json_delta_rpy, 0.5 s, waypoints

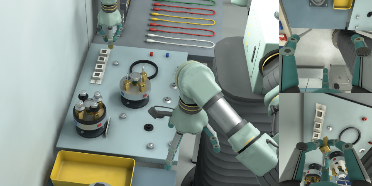R 599 -266 141, 1 -1 -100, -93 37 -1, 16, tips 0 -17 146, 13 8 147, -14 8 146. L 329 412 329, 0 0 -100, 45 -89 0, 142, tips 0 82 147, 71 -41 147, -71 -41 147. Base. Camera 429 1178 1266, 2 -71 -70, -100 -5 2

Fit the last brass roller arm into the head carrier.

{"right": {"position": {"x": -52.6, "y": 94.8, "z": 16.1}, "rotation": {"roll": 0.2, "pitch": 0.5, "yaw": 56.0}, "grip": 0.01, "thumb": {"thumb_x": 0.0, "thumb_y": 8.1, "thumb_z": -4.3}, "index": {"index_x": -11.9, "index_y": -6.8, "index_z": -6.4}, "middle": {"middle_x": 11.2, "middle_y": -6.5, "middle_z": -6.2}}, "left": {"position": {"x": 0.0, "y": 0.3, "z": -0.4}}, "base": {"forward": 0.0, "left": -0.1, "turn_left": 0.0}}
